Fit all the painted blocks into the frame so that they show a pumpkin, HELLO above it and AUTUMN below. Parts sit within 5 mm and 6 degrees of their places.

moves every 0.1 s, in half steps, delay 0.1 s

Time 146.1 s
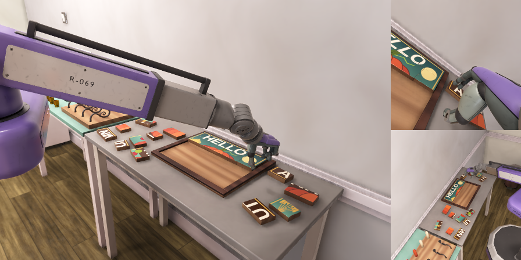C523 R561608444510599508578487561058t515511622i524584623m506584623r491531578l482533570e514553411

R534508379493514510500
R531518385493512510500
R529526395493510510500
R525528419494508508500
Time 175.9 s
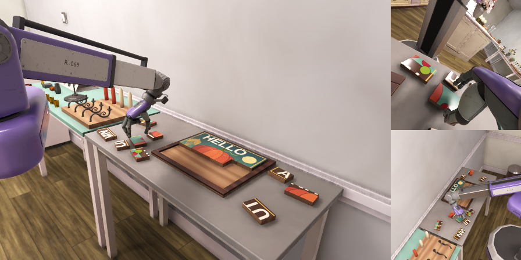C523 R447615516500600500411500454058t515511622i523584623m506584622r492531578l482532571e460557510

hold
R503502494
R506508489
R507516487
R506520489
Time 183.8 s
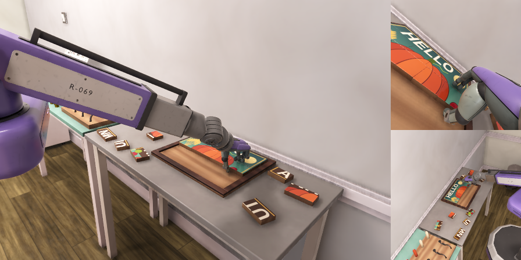C523 R541619464515598514571480567057t515511622i524583623m506583623r491530575l482531565e496565426

R499476499
R496462504
R487458515
R469460535499498501500t500499500i500501500m500502500
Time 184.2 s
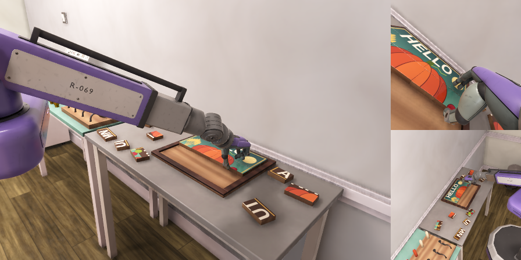C523 R540615465515598514571480568057t515511622i524583623m506583623r492531578l482532570e495560427

R449464557499496501500
R429472579497494503500
R414482596496494504500
R406490607496494504500
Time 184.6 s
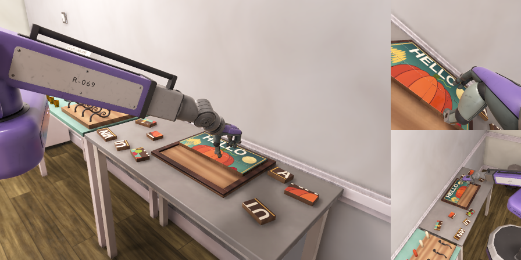C523 R530609476513598512569482570059t515511622i524584623m506584623r492531578l482532570e485554438

R404494608497494506500
R401498608497494506500
R403498607497494506500
R403498610497494506500
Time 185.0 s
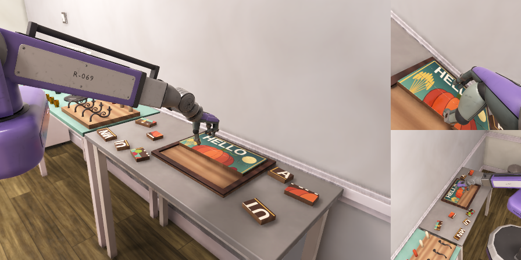C523 R511608497510599509567486573059t515511622i524584623m506584623r492531578l482532570e472553455

R403498610497494506500
R406498607497494506500
R406498607497492506500
R406498607497492506500
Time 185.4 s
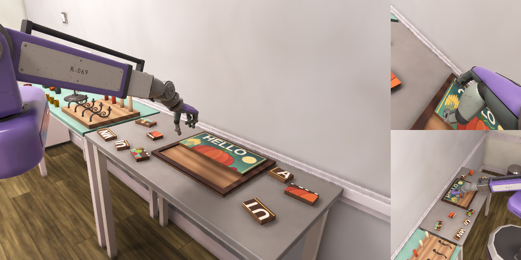C523 R493608519507600507565490576059t515511622i524584623m506584623r492531578l482532570e459552474

R404498608497492506500
R404498608497494506500
R404496608497494506500
R404502608496494504500
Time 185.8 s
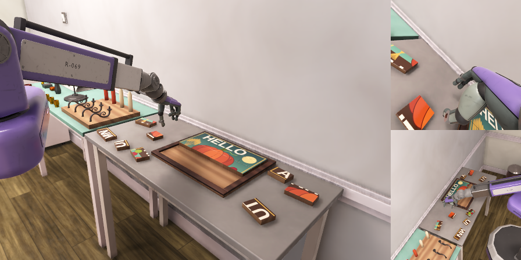C523 R474608540504600504561494579059t515511622i524584623m506584623r492531578l482532570e447551494

R403508610496492504500
R408516604
R419524591498494504500
R433528572498496504500
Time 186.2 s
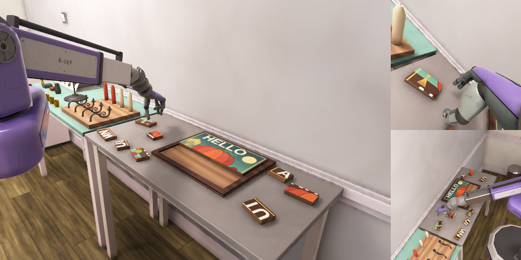C523 R456610560502600501558498581059t515511622i524584623m506584623r492531578l482532570e434554514

R455524548
R477514525500498503500
R490504510
R499500501
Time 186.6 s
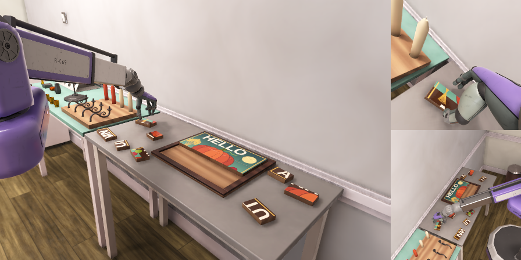C523 R447615569500600500557500582059t515511622i524584623m506584623r492531578l482532570e430557521

hold
hold
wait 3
R503498497
hold
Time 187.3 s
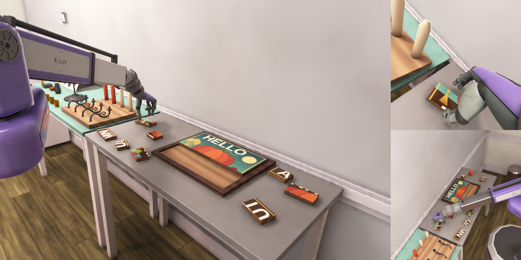C523 R448615570500600500557500582059t515511622i524584623m506584623r492531578l482532570e430557521

hold
hold
R499510499
R499522499
R499530499
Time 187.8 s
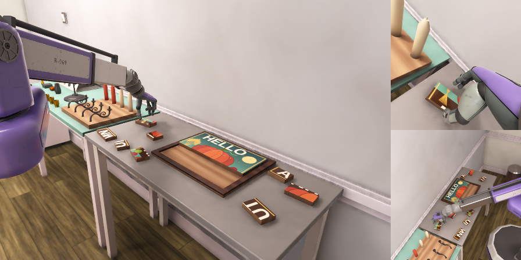C523 R448616570500600500557500582059t515511622i524584623m506584623r492531578l482532570e430559521

R500532497t500502500m500499500
R500526497t500506500i500497500m500495500
R500516500
R500506500t500504500m500495500
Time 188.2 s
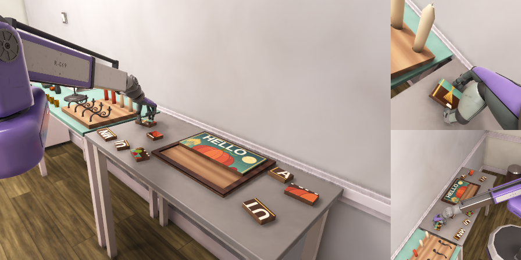C523 R448622570500600500557500582054t515514622i524583623m506582623r492531578l482532570e430563521

Ri500497500m500495500
R500500497t500499500m500499500
Rt500496500m500501500
Ri500497500
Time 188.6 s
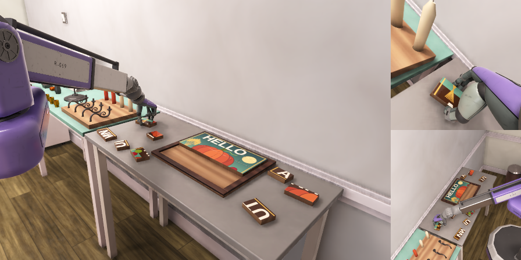C523 R448623570500600500557500582050t515515622i524580623m506579623r492531578l482532570e430564521

hold
hold
Ri500496500
Ri500493500
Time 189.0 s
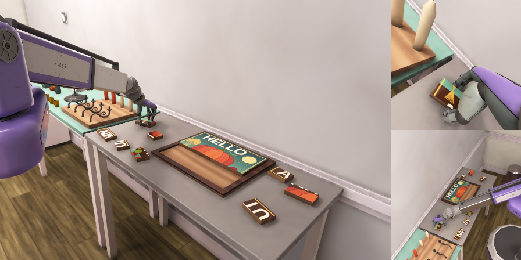C523 R448623570500600500557500582052t515512622i524577623m506580623r492531578l482532570e430564521

Ri500493500
Rt500504500i499497500m500499500
Rt500510499i499497500m500497500r500500498l501500499
Rt501515498i499495499m500494499r500499496l501499497
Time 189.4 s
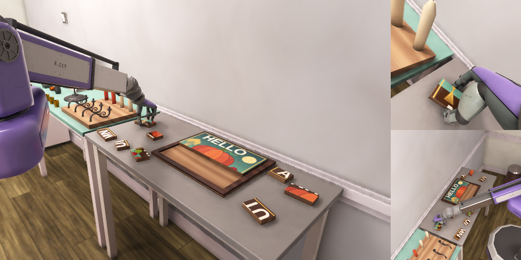C523 R448623570500600500557500582051t515511623i524574623m506580623r492531578l482532570e430564521

Rt501515498i499493499l502499496
Rt502515498i499488498m500494499r500499496l502499496
Rt502514498r500499496l502500496
R500488497r500499496l501499496
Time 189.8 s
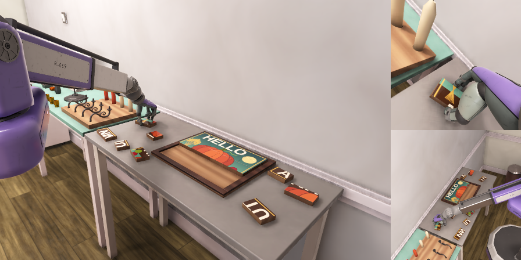C523 R448623570500600500557500582046t515514622i524575623m506576622r492530574l483531565e430564521

R500474497r500499496l501499496
R504456493t502515497r500499496l501499496
R510444485500502497500r500499496
R522440465500504497500r500499496
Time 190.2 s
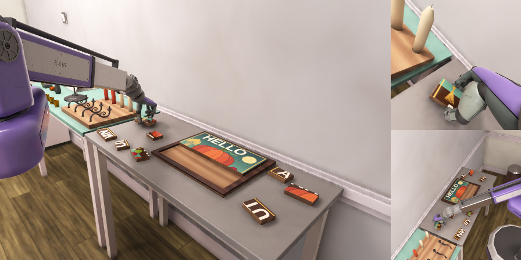C523 R448618569500600500557500582046t515514622i524574623m506576622r492529570l484530560e431558520

R535448441500506500500r500499496l500501499
R551460418501508501500
R562474402500508500500
R566486393500510500500r500500497l500501499
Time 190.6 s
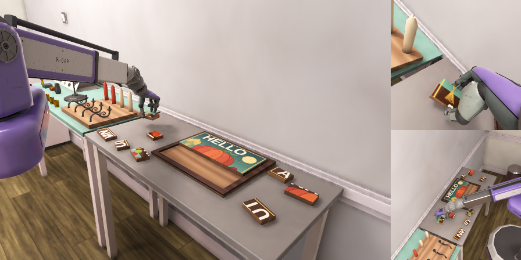C523 R456609557500600501560499580046t515514622i524575623m506576622r492528567l484530558e437551506

R569492390499510501500
R569496390499510501500
R569498390499510499500
R570498388499510499500
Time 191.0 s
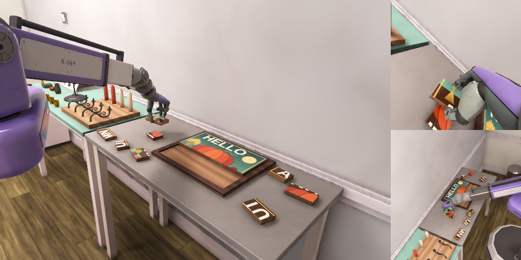C523 R469608536499600500565500576046t515514622i524575623m506576622r492528565l483531557e446550488

R569498390499510499500r500501498
R569502390500510500500
R569508390500512500500
R568516394499510499500
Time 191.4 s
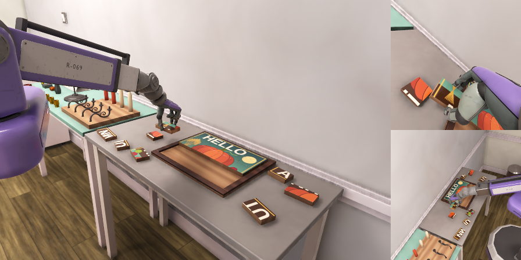C523 R482608515499600501570500571046t515514622i524575623m506576622r492529564l483531556e455550469

R560526404499510499500
R547528425
R532522447500506500500
R518514469
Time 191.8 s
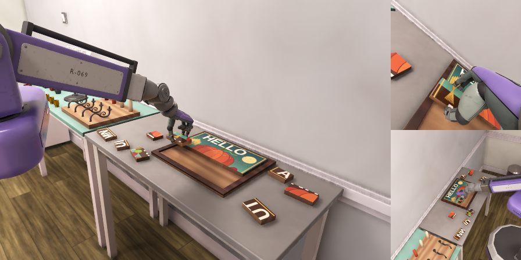C523 R493613498500600501574500568046t515514622i524575623m506576622r493529564l483531556e461553457

hold
R502502496
hold
hold
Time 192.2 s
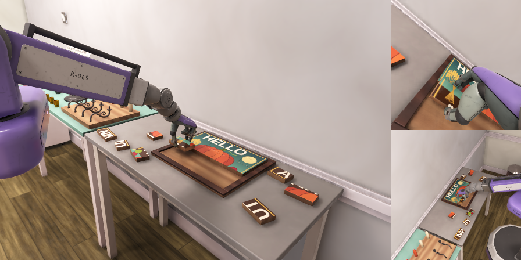C523 R494614496500600501575500567046t515514622i524575623m506576622r493529564l483531556e462554456

R497508497506500489500
R496518496513500479500
R494524494519500474500t503515497
R493520496519500479500
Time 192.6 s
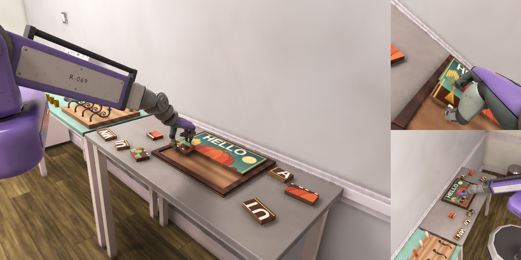C523 R494617496511599507574487566046t515514622i524575623m506576622r493529564l483531556e457560453

R494512500513500488500
R497506506507500493500t501511498i499491499m500497499
R500500508t500504500i500497500m500499500r500500499
Rt499500500i500501500m500501500r500501500
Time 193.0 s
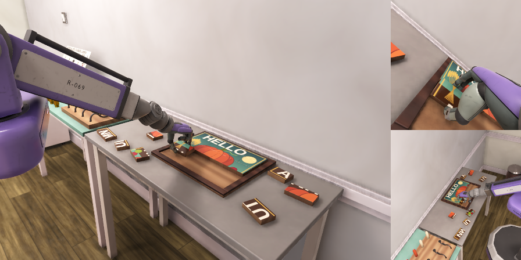C523 R494619497517598514573478565047t515514622i524575623m506576623r493529564l483531556e455564452

R499498501t500499500r499500500
Rt501499500i500501500m500501500r499500500
Rt501499500i500501500m500501500r500500499
R500498497t501497500i500503500m500503500r500500499
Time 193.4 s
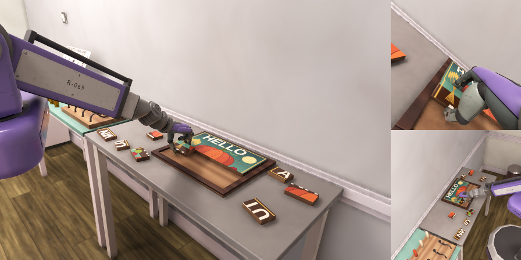C523 R494619497517598513573479565050t515512622i524577623m506578623r492529565l483531557e454564452

R499496496t501495500i500506500m500505500r500500503l500499504
R496496493t500498500i500507500l499500505
Rt500501500i500504500m500503500r499501509l500501510
hold
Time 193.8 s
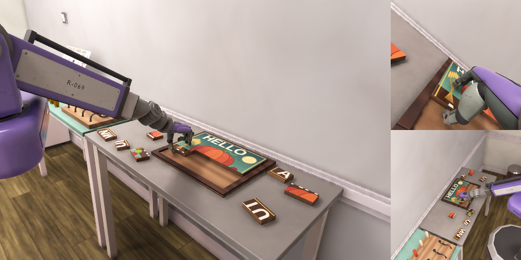C523 R493619497517598513573478565059t515509622i524583623m506582623r492529569l482531561e454563451

Rt500502499r499501506l500501503
Rr500501503l500500504
Rt500501500r500501503l500500504
R500488497
R500474497r500501502
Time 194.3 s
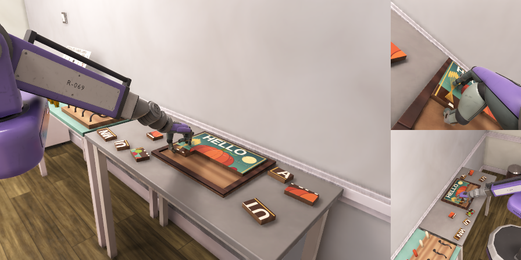C523 R493619497517598513573479565057t515511622i524583623m506583623r492531577l482531569e454563451

R497462503500504500500i499500500l500501502
R493460507499510501500
R483464519497524503500t500496500i500504500m500505500
R472468532497542506500t500495500i500505500
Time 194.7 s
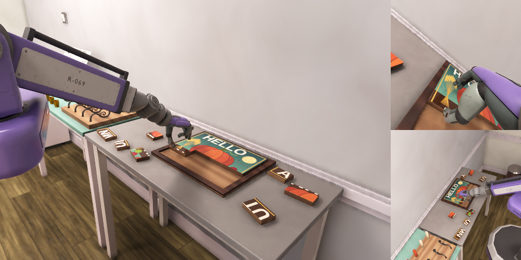C523 R492612498517598511577480560058t515511622i524584623m506584623r492532578l482532570e451557454

R462474547498560507500m500505500
R455482554497572508500
R452490560497580508500
R449494560498582510500
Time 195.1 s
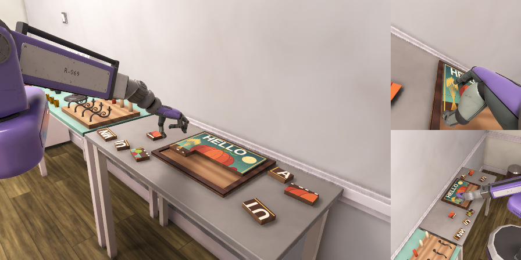C523 R484608508515599503597485521066t515507622i524588623m506588623r492532578l482532570e441553475

R448498561500582511500
R448498561501582513500
R450504561503582511500
R450510561503582511500
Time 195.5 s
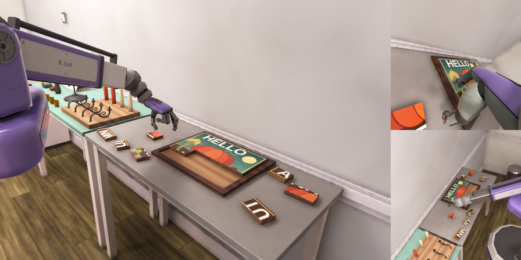C523 R475608518509600498596491473066t515507622i524588623m506588623r492532578l482532570e436553496

R452520557504576510500
R455526551504570510500
R465528539505556509500
R477526528504540507500
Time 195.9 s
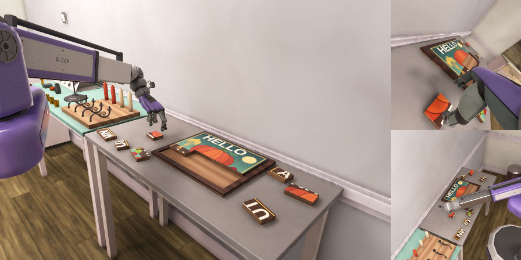C523 R465612529502600499569498427066t515507622i524588623m506588623r492532578l482532570e436556524

R487518515501522504500
R494508506
R497502500501502501500
R500498497
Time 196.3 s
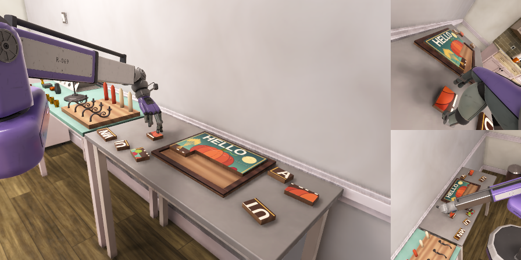C523 R463615532501600499561499421066t515507622i524588623m506588623r492532578l482532570e437557528

hold
R501500499
R500512500
R500524500
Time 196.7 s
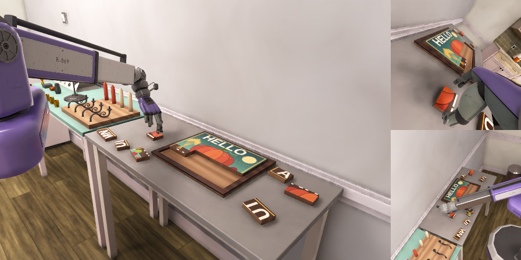C523 R463616532500600500561500421066t515507622i524588623m506588623r492532578l482532570e437558528

R501530499
R500530497t500503500i500501500m500498500
R500526497t500506500i500498500m500495500
R499518499
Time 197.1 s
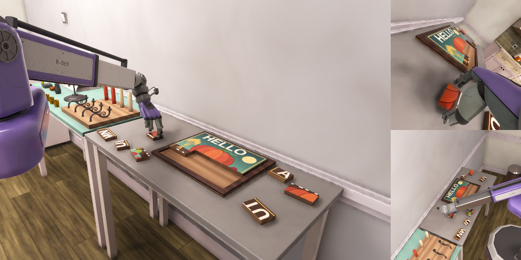C523 R463622532500600500561500421063t515509622i524588623m506587623r492532578l482532570e437563528

R500508500i500496500m500495500
Ri500496500m500495500
Rt500496500i500496500m501500500
R500498497i500496500m500501500
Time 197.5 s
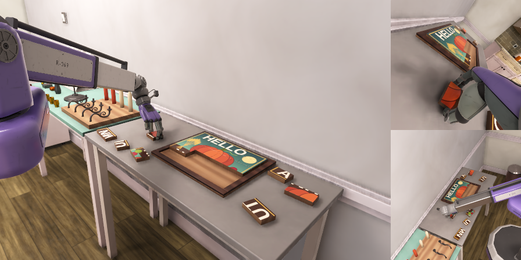C523 R463623532500600500561500421058t515511622i524583623m506583623r492532578l482532570e437564528

Ri500496500
Ri500496500
Ri500496500
Ri500501500
Rt500507500i500499500m500498500r500500499
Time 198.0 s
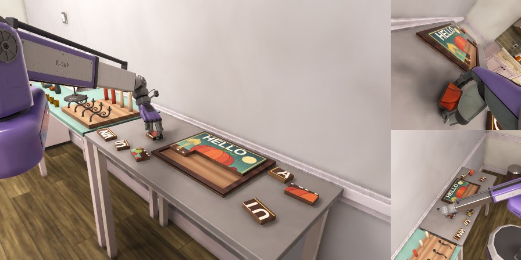C523 R463623532500600500561500421059t515508622i524580623m506584623r492532578l482532570e437564528

Rt500512499i500497500m500495500r500499496l501500497
Rt501514498i499494499m500493499l502499496
R500490500i499492499r500499496
R500474500t501512499i499490500m500494499r500499496l502499496
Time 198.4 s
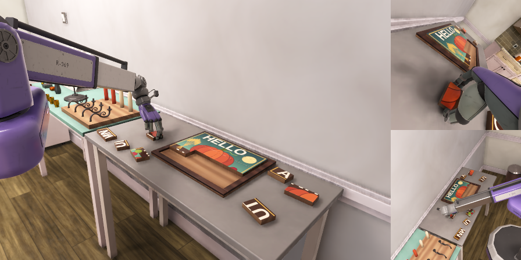C523 R463623532500600500561500421055t515512622i524581623m506582623r492531575l483531567e437564528

R503458494t501512499r500499496l501499496
R510446485r500499496l501499496
R525444468500498500500r500499496l501499496
R541448453r500499496
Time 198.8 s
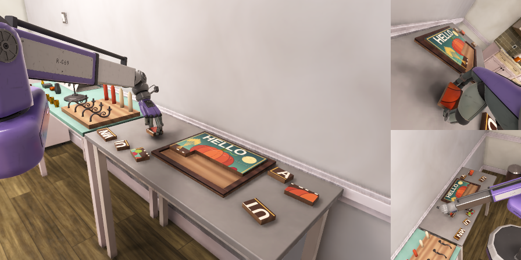C523 R464615530500600500561500421054t515511622i524580623m506581623r492530572l484530562e439556525

R557460435500496500500
R570474422500496500500t501513498r500499496l500501498
R577484413500494500500
R578492411r500500496
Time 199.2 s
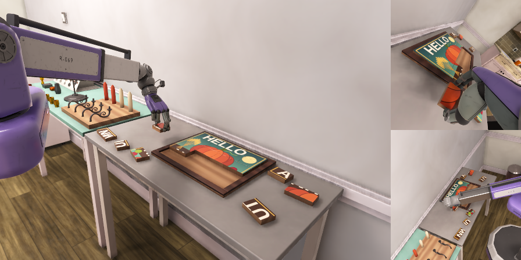C523 R476608518500600500563500423054t515511622i524580623m506581623r492529568l484530559e449551511

R577496413499494499500r500500496l500501499
R576500414
R576504411499494499500
R576508411
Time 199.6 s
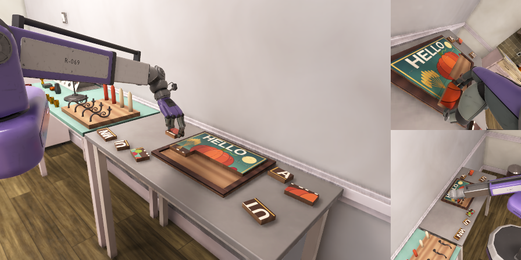C523 R491608501500600500566500425054t515511622i524580623m506581623r492528565l483531557e460551495

R573516417500496497500
R568524424500496497500
R552526439
R535524458500498500500
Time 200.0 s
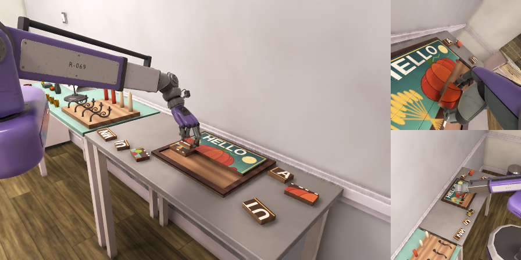C523 R504612486500600500568500427054t515511622i524580623m506581623r492528565l483531557e470554482

R519514476
R509506489
hold
hold
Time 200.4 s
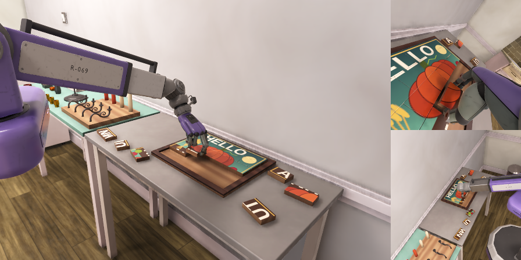C523 R508614481500600500569500427054t515511622i524580623m506581623r492528565l483531557e472556479

hold
hold
R499498499
R497498500
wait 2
